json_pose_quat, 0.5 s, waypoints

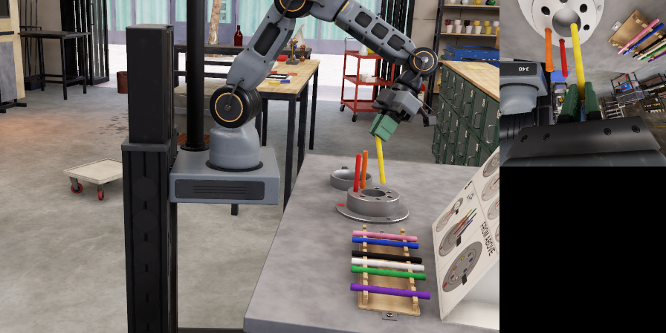R 399 -202 1048, -50 -28 -82, 41 -91 6, 11. Base. Camera 60 -1481 1330, 3 96 -28, 100 -2 3
{"arm": {"position": [0.399, -0.202, 1.048], "rotation": [0.092, 0.934, 0.192, -0.286], "gripper": 0.011}, "base": [0.000, 0.000, 0.000]}

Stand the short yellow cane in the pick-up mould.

{"arm": {"position": [0.422, -0.155, 1.030], "rotation": [0.094, 0.895, 0.227, -0.372], "gripper": 0.000}}
